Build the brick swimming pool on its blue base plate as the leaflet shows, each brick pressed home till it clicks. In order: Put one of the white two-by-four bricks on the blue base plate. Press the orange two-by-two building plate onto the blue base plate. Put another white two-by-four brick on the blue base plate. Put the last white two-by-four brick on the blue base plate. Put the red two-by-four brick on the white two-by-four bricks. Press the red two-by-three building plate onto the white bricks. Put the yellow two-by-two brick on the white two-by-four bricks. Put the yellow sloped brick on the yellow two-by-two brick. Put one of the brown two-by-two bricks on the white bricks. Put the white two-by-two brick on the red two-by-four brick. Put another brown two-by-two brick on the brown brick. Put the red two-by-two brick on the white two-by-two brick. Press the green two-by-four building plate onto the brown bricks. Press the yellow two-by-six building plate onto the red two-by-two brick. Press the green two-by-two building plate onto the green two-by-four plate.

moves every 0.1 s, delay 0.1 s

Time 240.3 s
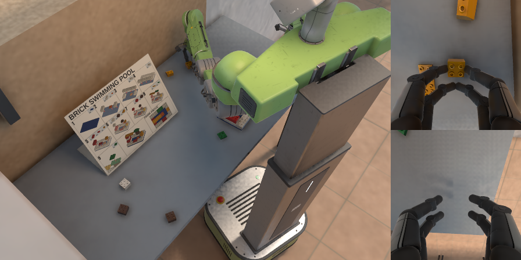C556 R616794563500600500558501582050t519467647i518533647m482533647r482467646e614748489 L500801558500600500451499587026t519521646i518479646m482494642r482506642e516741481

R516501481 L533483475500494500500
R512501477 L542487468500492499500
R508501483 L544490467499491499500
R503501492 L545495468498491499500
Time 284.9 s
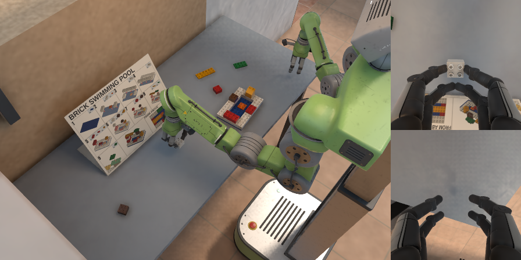C556 R621795542500600500530500595050t519467647i518533647m482533647r482467646e637749468 L487791441499600500440499420026t519520647i518478647m482493642r482505641e549746397

L550498535
L551499535501499499500
L551500535
L551502535
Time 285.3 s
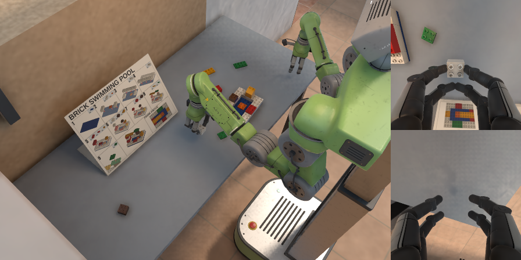C556 R621795542500600500530500595050t519467647i518533647m482533647r482467646e637749468 L509790456498600500441499419026t519520647i518478647m482493642r482505641e558745398

L551503535500499498500
L550505534
L543505530
L536506524
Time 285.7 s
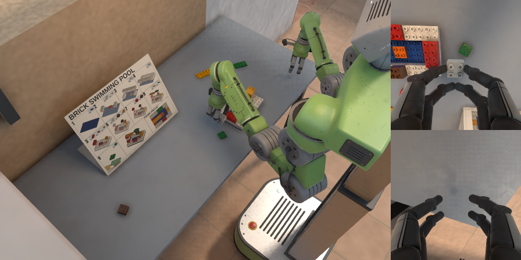C556 R621795542500600500530500595050t519467647i518533647m482533647r482467646e637749468 L530792471499600499442499419026t519520647i518478647m482493642r482505641e564743403

L526505517
L517503511
L509501505
hold
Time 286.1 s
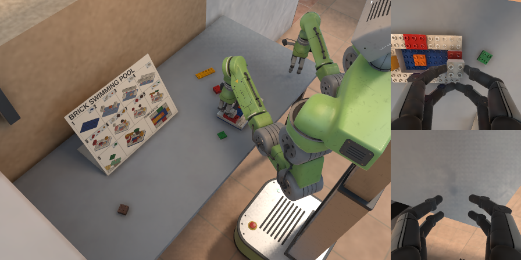C556 R621795542500600500530500595050t519467647i518533647m482533647r482467646e637749468 L538794476500600499441499419026t519520647i518478647m482493642r482505641e566743406

L500500499501499500500
hold
hold
hold
hold
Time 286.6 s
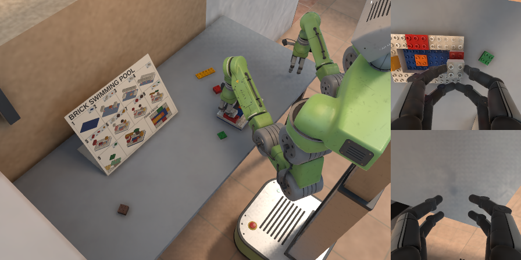C556 R621795542500600500530500595050t519467647i518533647m482533647r482467646e637749468 L538794477500600500442500418026t519520647i518478647m482493642r482505641e566744405

L500499498
hold
L499500498
hold
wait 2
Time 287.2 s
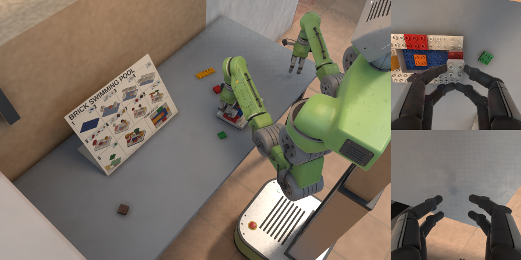C556 R621795542500600500530500595050t519467647i518533647m482533647r482467646e637749468 L538794476500600500442500418026t519520647i518478647m482493642r482505641e566744405

L500501500500501500500t499474488i500536482m500518490r500482490
L499503500t499464479i500549468m500531478r500470478
L499502500500501500500t500463479i500550467m500532477r500469477
Lt500463479m500532477r500469477
Li500551466
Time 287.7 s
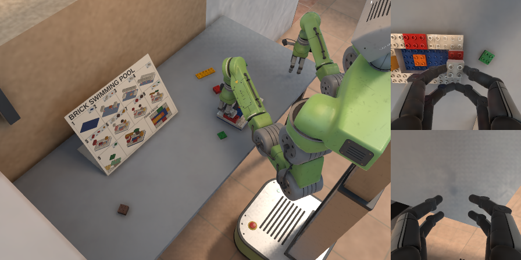C556 R621795542500600500530500595050t519467647i518533647m482533647r482467646e637749468 L538795477500600500441500419024t518518646i518478646m482494641r482504641e565744406

hold
hold
L500500498500499500500
L500501497500498500500
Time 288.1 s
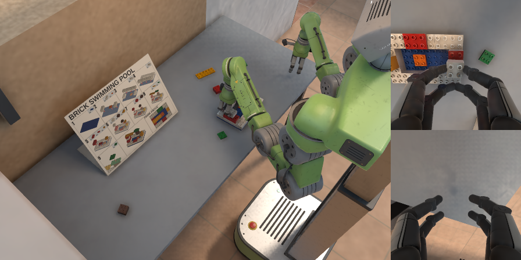C556 R621795542500600500530500595050t519467647i518533647m482533647r482467646e637749468 L538795477500600500441500419024t518518646i518478646m482494641r482504641e565744406

hold
hold
hold
L500500499500499500500
hold
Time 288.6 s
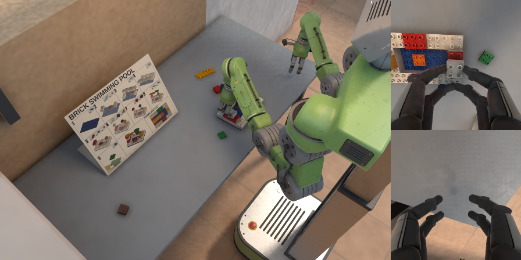C556 R621795542500600500530500595050t519467647i518533647m482533647r482467646e637749468 L538795476500600500443500418024t518518646i518478646m482494641r482504641e565744405

L500501499
L501503499
L501505499
L501507498
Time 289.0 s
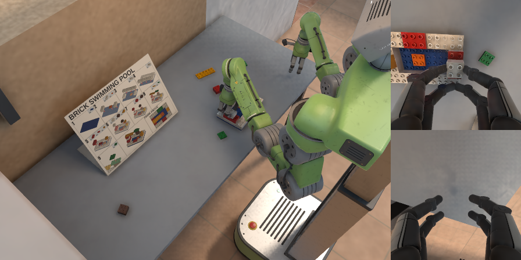C556 R621795542500600500530500595050t519467647i518533647m482533647r482467646e637749468 L538796476500600500443500418024t518518646i518478646m482494641r482504641e565745405

L501508498e500508499
L501509498
L501508498
L501507498t501464479i499550467
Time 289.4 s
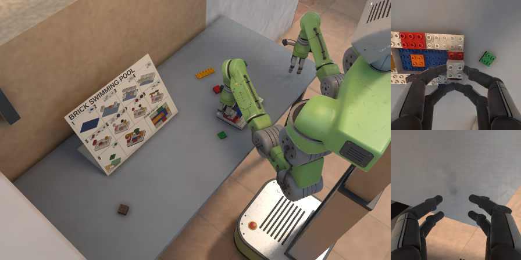C556 R621795542500600500530500595050t519467647i518533647m482533647r482467646e637749469 L538797476500600500443500418024t518518646i518478646m482494641r482504641e565746405

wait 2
L501503498
L501499498t500472486i499541478m500525484r500476484
L501499498t500490497i500516496m500509496r500491496
Lt500501500i500500501m500500501r500500501
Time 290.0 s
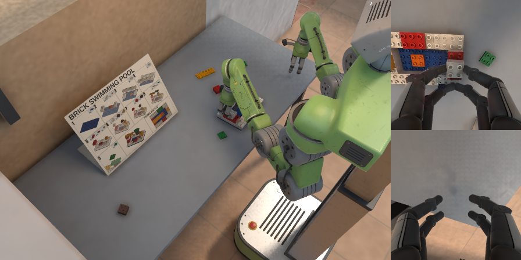C556 R621795542500600500530500595050t519467647i518533647m482533647r482467646e637749469 L538797476500600500443500418024t518518646i518478646m482494641r482504641e565746405

Lt500501500i500499500m500499500r500501500
Lt500501499i500499499m500499499r500501499
Lt500501499i500499499m500499499r500501499
L500499499t500505500i500495500m500492501r500508501
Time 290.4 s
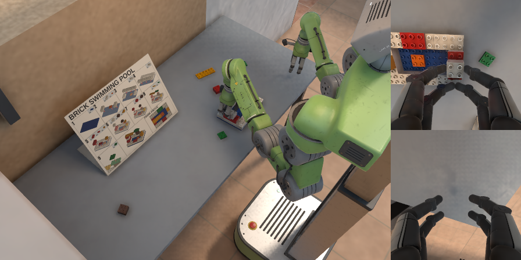C556 R621795542500600500530500595050t519467647i518533647m482533647r482467646e637749468 L538797476500600500443500418030t518521646i518475646m482491642r482506641e565746405

Lt500508500i500493500m500486503r500516503
Lt500506500i500494500m500485503r500517504
Lt500502500i500499500m500488503r500514503
Li500502500m500493502r500508502
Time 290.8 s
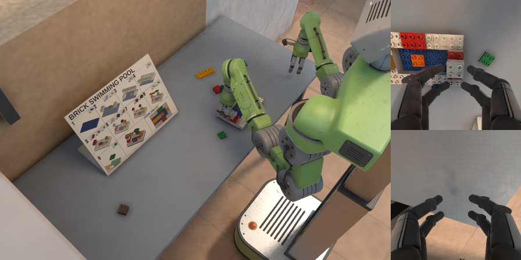C556 R621795542500600500530500595050t519467647i518533647m482533647r482467646e637749468 L538796476500600500443500418043t518528646i518469647m482477645r482522645e565746405

Li500503500m500496501r500505501
hold
hold
R491496503 L500493499i500501500
R481493507 L500486499
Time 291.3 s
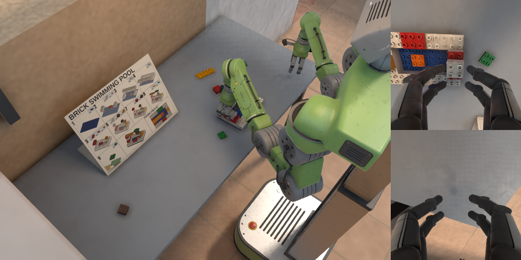C556 R620795542500600500530500595050t519467647i518533647m482533647r482467646e636749469 L538796476500600500443500418039t518527646i518472647m482473646r482527646e565745405

R474495511 L500482499
R471500513 L497481497t500503500i500497500m500496500r500503500
R476503510 L480485485500498500500
R484504506 L462491472500497500500
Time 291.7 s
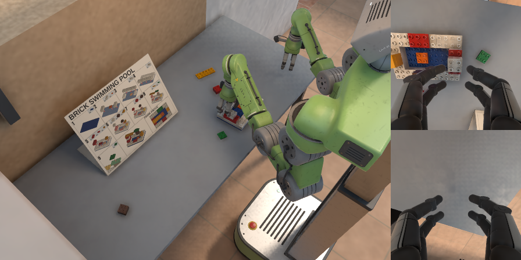C556 R609794548500600499530500595050t519467647i518533647m482533647r482467646e632747477 L536788475500600500443500418041t518529646i518471647m482472646r482528646e564741404

R492502501 L452494464500496500500
L449495462500496500500
L449496463500497500500
L449498464500497500500
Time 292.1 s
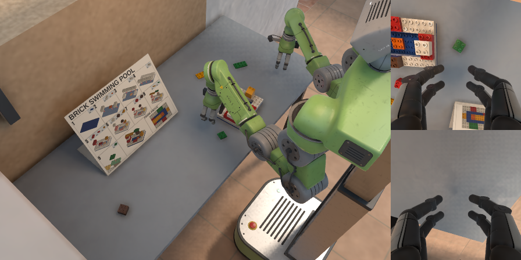C556 R606795549500600500530500595050t519467647i518533647m482533647r482467646e631747477 L515786460501600501448501414045t518530646i518469647m482469646r482530646e558741399

L448500464499496501500
L448501463499496501500
L449502462500496501500
L451503460500496501500
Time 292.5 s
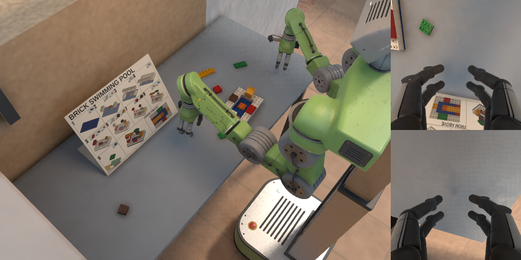C556 R606795549500600500530500595050t519467647i518533647m482533647r482467646e631747477 L492786445501600500453501412045t518530646i518469647m482469646r482530646e549741397

L453502458500496501500
L455502456500496501500
L457503454499497502500
L459503452499497502500
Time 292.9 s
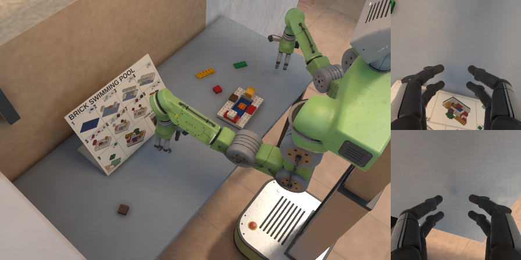C556 R606795549500600500530500595050t519467647i518533647m482533647r482467646e631747477 L471788426501600501458501409045t518530646i518469647m482469646r482530646e538741393

L461504450500496501500
L463505449500496501500
L463505449499496501500
L463506449499496501500
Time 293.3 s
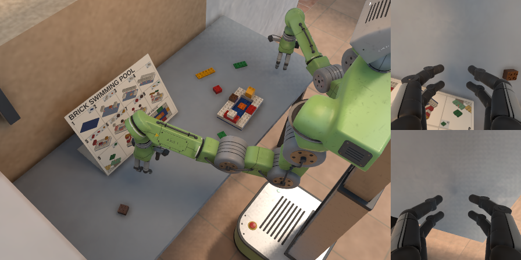C556 R606795549500600500530500595050t519467647i518533647m482533647r482467646e631747477 L454790404501600501463501407045t518530646i518469647m482469646r482530646e526740386

L463508450500497502500
L464509452500497502500
L469509457499497502500
L474508465499497502500
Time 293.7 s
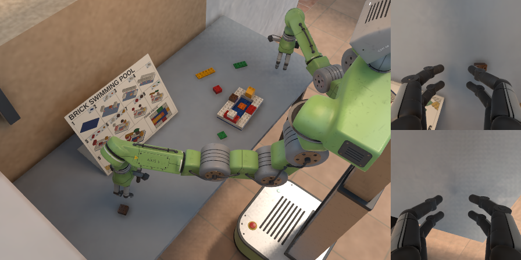C556 R606795548500600500530500595050t519467647i518533647m482533647r482467646e631747477 L438794383501600501468501405045t518530646i518469647m482469646r482530646e513736378

L482506475
L488503484
L495501492499499501500
L499499498
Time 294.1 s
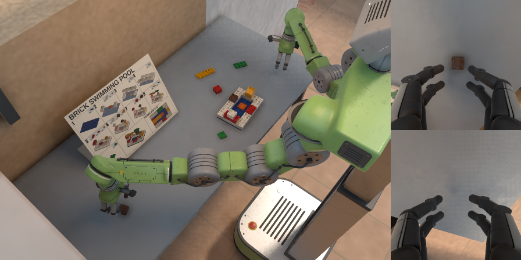C556 R606795548500600500530500595050t519467647i518533647m482533647r482467646e631747477 L430797372501600500470501404045t518530646i518469647m482469646r482530646e507734374

L501499501500500501500
L501499501
hold
hold
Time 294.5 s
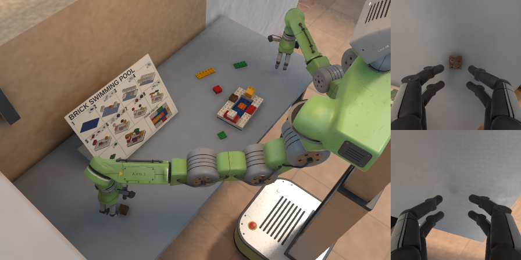C556 R606795548500600500530500595050t519467647i518533647m482533647r482467646e631747477 L430797372500600500471500404045t518530646i518469647m482469646r482530646e507734374

R502500501 L501498501
L502498501
L502498501
hold
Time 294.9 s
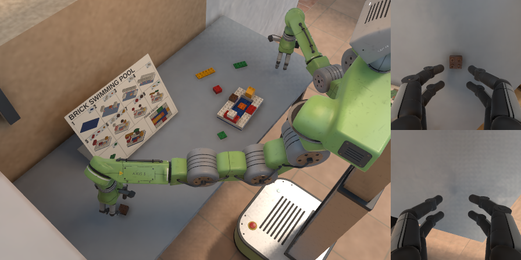C556 R606795549500600500530500595050t519467647i518533647m482533647r482467646e631747477 L430797373500600500471500404045t518530646i518469647m482469646r482530646e507734374

R501500500
hold
L501504500
L501514500
L501520500
